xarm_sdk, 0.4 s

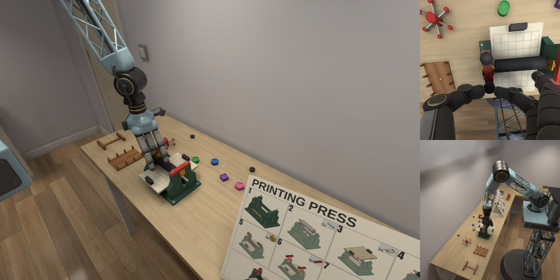R 534 85 145, 0 0 -100, -27 -96 0, 16, tips 0 -22 158, 30 95 176, 0 17 160, -30 95 176. Base. Camera 148 -519 640, 66 50 -56, 58 -81 -3
arm.set_servo_cartesian([534.0, 84.6, 145.2, -179.8, 0.1, -15.7])
arm.set_gripper_position(88)
arm.move_thumb(0.0, -21.6, 158.2)
arm.move_index(30.3, 95.1, 176.2)
arm.move_middle(0.0, 17.5, 160.0)
arm.move_ring(-30.3, 94.6, 176.4)
base.move(0.0, 0.0, 0.0)

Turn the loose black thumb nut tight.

arm.set_servo_cartesian([534.3, 85.8, 145.0, -180.2, 0.0, -54.9])
arm.set_gripper_position(7)
arm.move_thumb(0.0, -14.3, 153.8)
arm.move_index(30.3, 95.5, 176.2)
arm.move_middle(0.0, 6.2, 154.3)
arm.move_ring(-30.3, 94.9, 176.4)
